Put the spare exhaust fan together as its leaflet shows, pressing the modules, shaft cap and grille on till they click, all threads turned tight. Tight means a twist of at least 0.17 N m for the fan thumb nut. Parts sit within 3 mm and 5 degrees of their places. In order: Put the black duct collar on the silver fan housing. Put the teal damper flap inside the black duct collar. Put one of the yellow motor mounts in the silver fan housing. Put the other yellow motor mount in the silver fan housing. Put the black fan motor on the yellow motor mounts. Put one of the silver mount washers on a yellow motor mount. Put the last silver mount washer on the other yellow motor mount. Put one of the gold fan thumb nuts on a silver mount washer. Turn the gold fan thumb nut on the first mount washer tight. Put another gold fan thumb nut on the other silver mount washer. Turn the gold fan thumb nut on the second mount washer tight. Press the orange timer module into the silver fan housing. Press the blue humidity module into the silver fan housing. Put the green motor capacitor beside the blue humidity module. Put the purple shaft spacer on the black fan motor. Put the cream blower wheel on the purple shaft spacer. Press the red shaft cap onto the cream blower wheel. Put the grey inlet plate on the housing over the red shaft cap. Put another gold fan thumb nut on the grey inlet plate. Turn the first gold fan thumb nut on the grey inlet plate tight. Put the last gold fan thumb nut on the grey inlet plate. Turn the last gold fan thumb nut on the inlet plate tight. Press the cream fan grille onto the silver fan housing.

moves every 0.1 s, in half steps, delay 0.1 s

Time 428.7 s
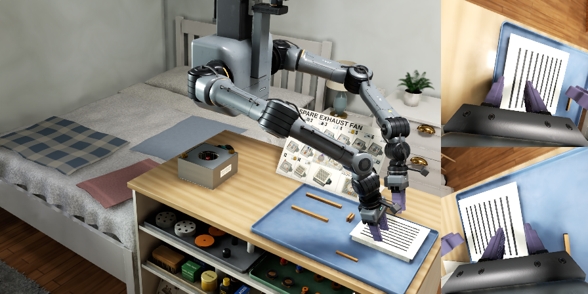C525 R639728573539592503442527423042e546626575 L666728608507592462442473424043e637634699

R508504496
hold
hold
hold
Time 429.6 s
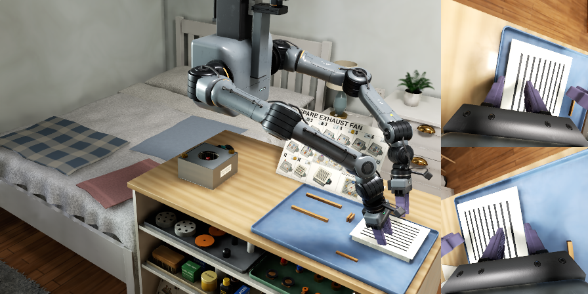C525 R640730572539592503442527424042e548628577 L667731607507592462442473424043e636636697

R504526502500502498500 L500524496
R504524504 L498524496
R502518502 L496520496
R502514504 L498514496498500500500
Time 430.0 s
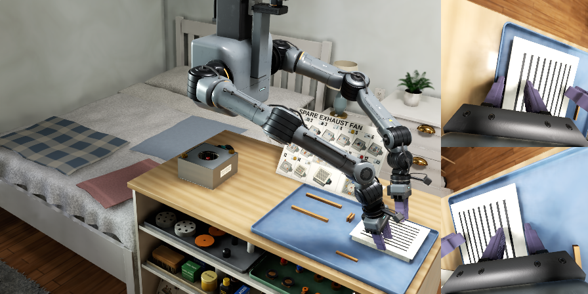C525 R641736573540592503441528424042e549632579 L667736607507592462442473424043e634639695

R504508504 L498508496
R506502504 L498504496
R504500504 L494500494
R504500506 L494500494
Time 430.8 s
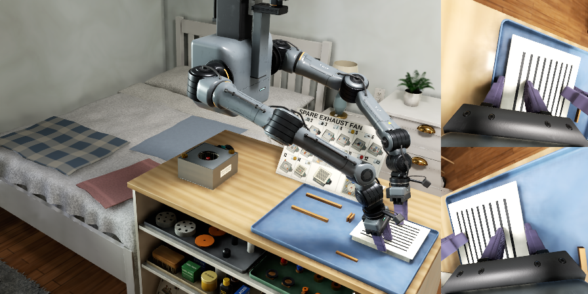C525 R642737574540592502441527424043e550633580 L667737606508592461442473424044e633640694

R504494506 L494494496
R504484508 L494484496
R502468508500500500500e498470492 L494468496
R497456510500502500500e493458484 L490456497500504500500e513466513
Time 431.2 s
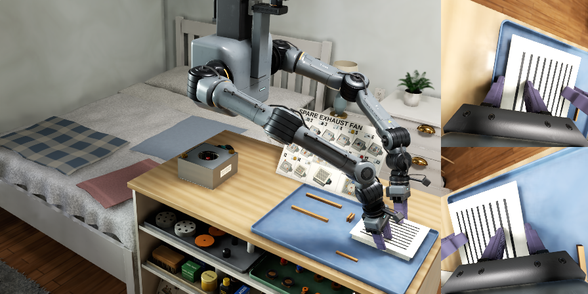C525 R641734574540592502441527424043e549632579 L666735606508592461442473423044e634639695

R481452521502506498500 L480450505500508500500e521460523
R464450534502510498500 L467450512498512502500e526462536
R451450543500514500500 L457450520498516502500
R447448549502516500500 L453448523500518502500
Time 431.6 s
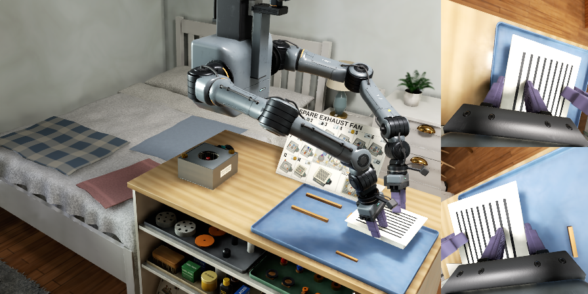C525 R635724578540592499436527428043e545623573 L662724609506592461437473427044e638632700

R445448551502516500500 L451446521500518502500
R443448549502516500500 L451448519498518502500
R443448551502516498500e471460482 L449448521498520502500
R447450549502516498500 L451450521498518502500
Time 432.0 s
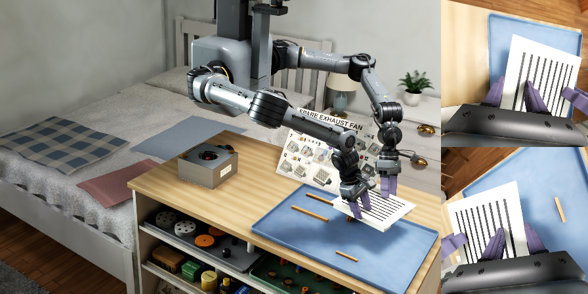C525 R622713588539592494427527437043e536614567 L653713615501592461428473436044e642624710

R460460540502514500500 L459460516498514502500
R474472529502508500500 L469474508498510502500
R489484517502504498500 L482484503498506502500
hold
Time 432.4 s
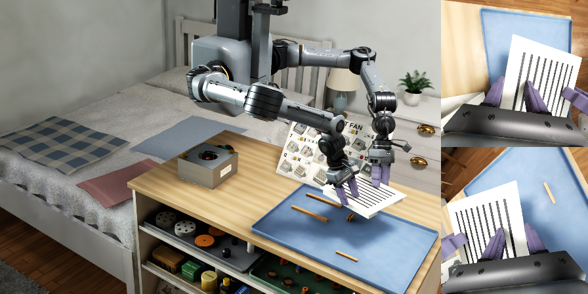C525 R613706595538592490422526443044e532608565 L646706619498592461423473442044e644619716

L492498496500502502500
hold
hold
L494498496 B496499503
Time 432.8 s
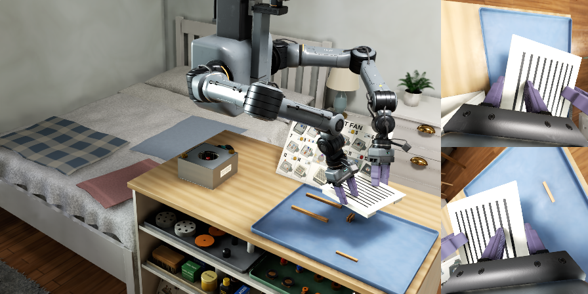C525 R613706595538592491422527443043e532608565 L646706619497592461422474443044e644619716

B490497507
B483494512
B476491517
B469489522
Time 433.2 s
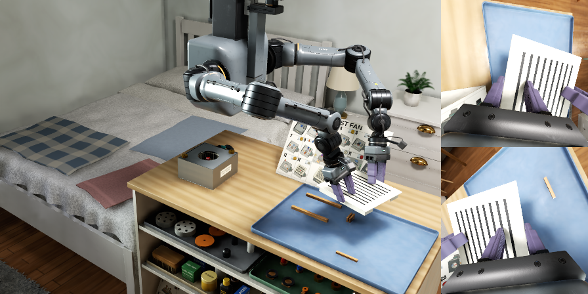C525 R611706599538592492423527441043e531608567 L643706624498592461424474441044e640619720

B462487526
B457485530
B452483534
B448481537
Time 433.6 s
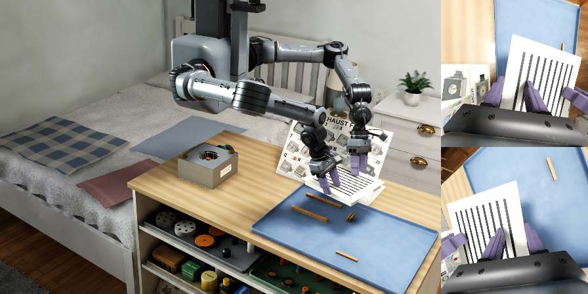C525 R600706613539592495429527435043e524608573 L630706640501592461429474435044e621618735

B444479540
B440478542
B437477544
B436476546
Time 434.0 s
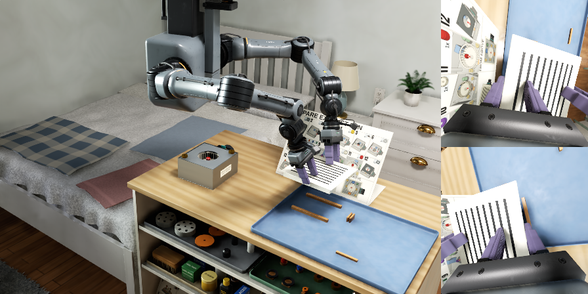C525 R581706634539592501439527426043e510608584 L606706665507592462439474425044e580619759

B435475547
B434475547
B434476546
B435476546
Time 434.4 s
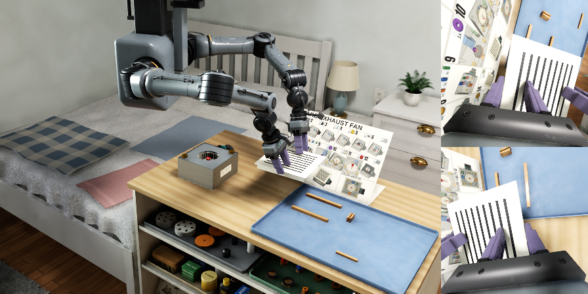C525 R561706649539592505449526418043e499608590 L583706684512592463449474418044e550619772

B437477545
R504496504 B440478543
B443479540
B446480538
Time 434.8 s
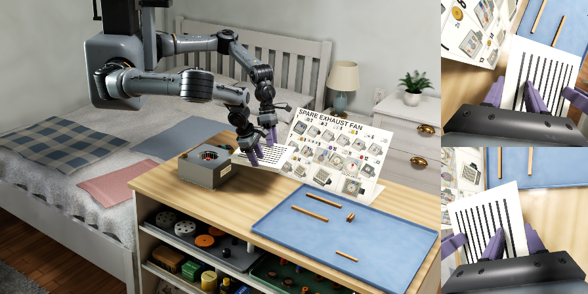C525 R538706664538592511460526412043e484608596 L555706700517592465461474412044e510619783

B451482535
B456485531
R506496506502500498500 B462487527
B468489522
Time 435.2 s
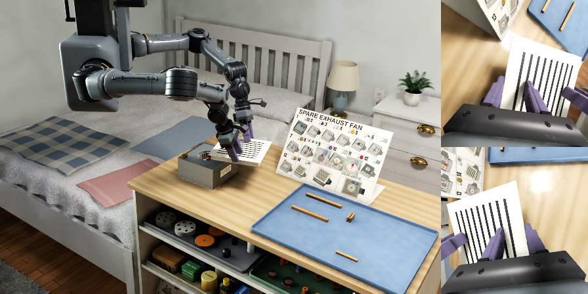C525 R519706672536592514469526409043e472608600 L532706710520592467470474408044e477619788

B474491518
B481493514
B488496509
hold
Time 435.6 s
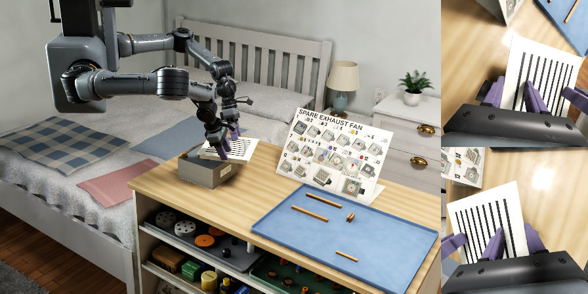C525 R509706675536592516474526407043e466608601 L520706714522592468475474407044e460619789

hold
hold
hold
hold
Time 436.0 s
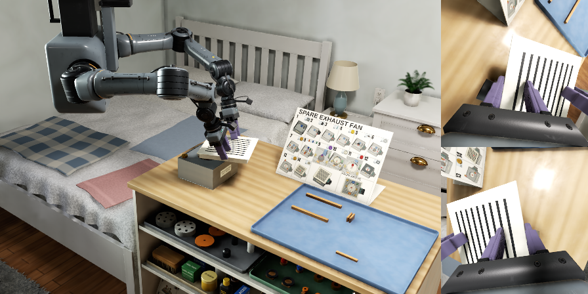C525 R510706676536592516474526407043e465608601 L520706714522592468475474407044e458619790

hold
hold
R504498506502496500500 L496498492498496500500
R506498504502490500500 L490498493498492500500
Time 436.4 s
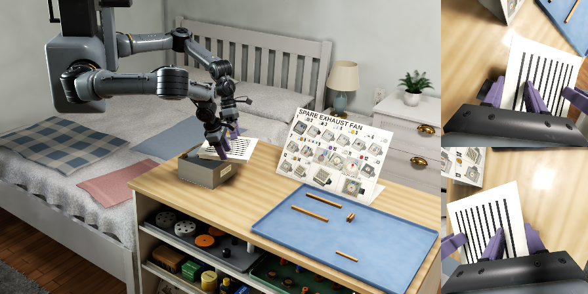C525 R510706676536592516475526407043e465608601 L520706714522592468475474407044e458619790

R510496503502482498500 L484498493496484502500
R516496501502474498500 L478498493496476502500
R518498503502470500500 L474498495498470500500
R518498505502468500500 L472498492498468500500
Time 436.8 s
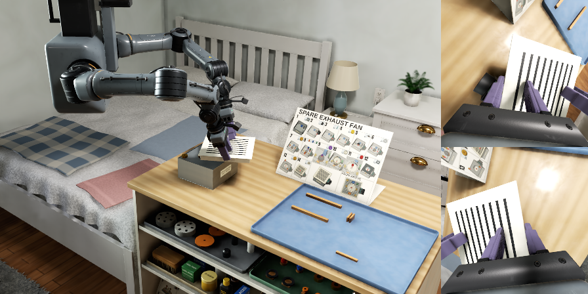C525 R512706675533592521489526404043e464608599 L517706715526592471490473404044e457619792

R518496505502468500500 L472498490498468500500
R516496507504468500500 L472498490498468500500
R516498509504468500500 L473498488496468500500
R516498509502466500500 L473498486496470502500
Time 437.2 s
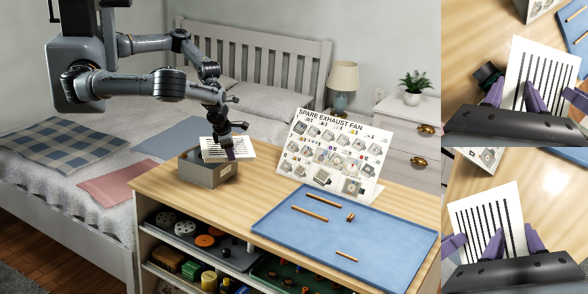C525 R515706674526592529512526404043e464608597 L511706714533592479513473405044e457620793

R513498511502466498500 L475498487498470502500
R513496513502468498500 L475498485498468500500
R511498513502468500500e505494516 L475498483498468500500
R511498515502466502500e507492522 L475498483498468500500
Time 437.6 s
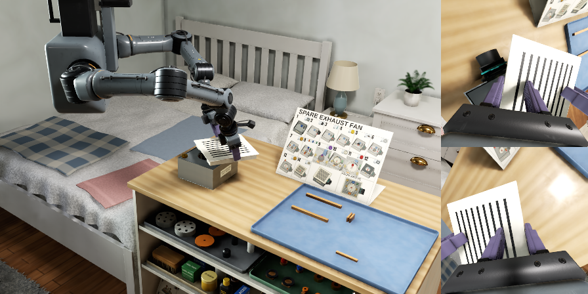C525 R519706675517592534537526411043e465607600 L504706713537592488538473412044e459622789

R511498517502466500500 L477498481496468498500
R509498517502466500500 L477498481496468498500e514494465
R505500516502466502500 L477496479498468500500e521482455
R507500518502466500500 L479496479498468500500e521472447
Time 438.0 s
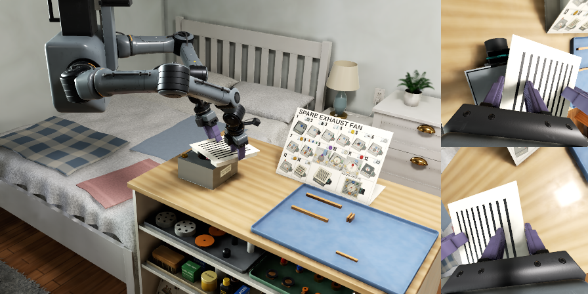C525 R521706677509593537556526421043e466606604 L498706710539592496556473422044e461622784

R505500520502466500500 L479498479498468500500e517470445
R503498520502468502500 L481498479498468500500e515466441
R501500518502470502500 L483498477498470498500e513472439
R499504518502472502500e509514527 L487500479498472498500e507474448
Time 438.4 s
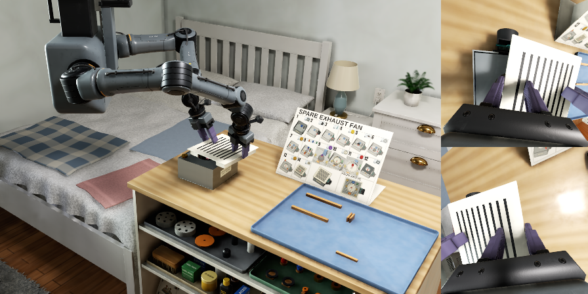C525 R524706680500593538573526437043e468606611 L494707707538592505574473438044e464615771

R497510514502482502500e505520516 L493506486498482500500e506480462
R495512510502492502500e504516508 L500510492e501484482
R496508506
R494504506 L504500496498500498500
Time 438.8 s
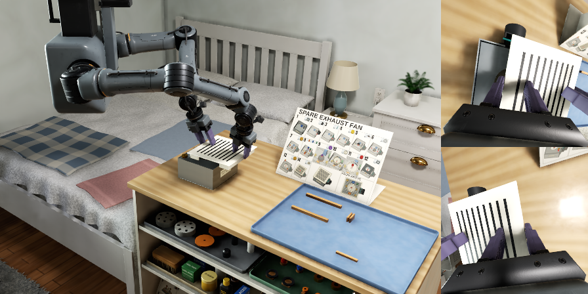C525 R524708681496592538579526445043e469609615 L491708705537592509580473446044e466611763

L504498496
hold
L504498498
R489500509 L500498500e500494500
R483500513 L494498504e498484500
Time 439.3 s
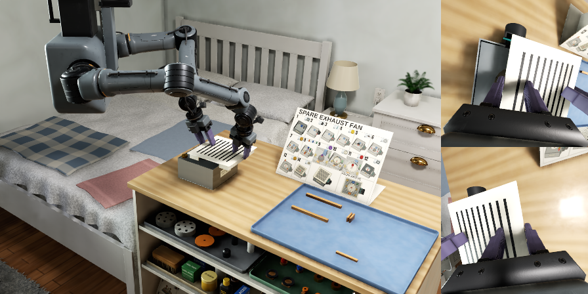C525 R524708681496592538579526445043e469609615 L491709705537592509580473446044e466611763

R471502520 L481498511e496474504
R460502528 L471500520e495482512
R454502533502498502500 L467500524e495488518
R454504533 L464500526
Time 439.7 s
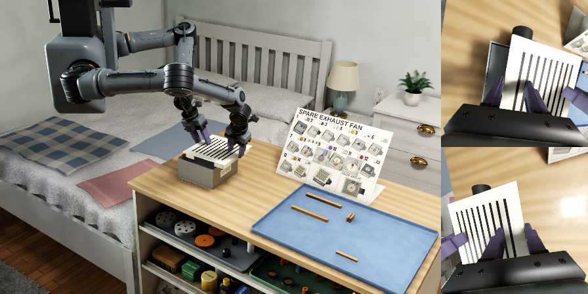C525 R518708685496592538579526445043e469609614 L486709709537592509580473446044e465607764

R454504533 L465502524e495484510
R458504532 L469504520e496476500
R469510520 L481508513498498500500e498486498
R481514513 L492512506e500502498
